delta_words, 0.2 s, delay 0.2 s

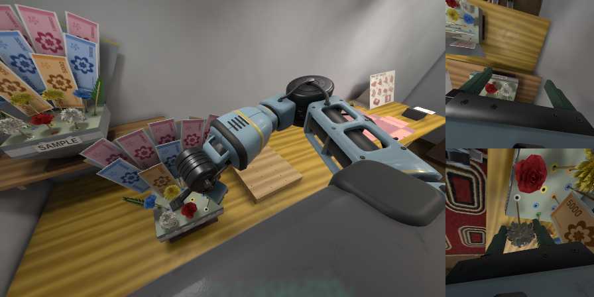R -35 434 270, 10 95 31, -82 -10 57, 54. L -535 79 201, 0 100 0, -90 -1 -43, 110. Base. Head -26 41. Camera 650, 0 66 75, 100 0 0

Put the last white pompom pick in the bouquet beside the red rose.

R left 5 down 18 near 2 close 6 L right 0 B500500500 E500500
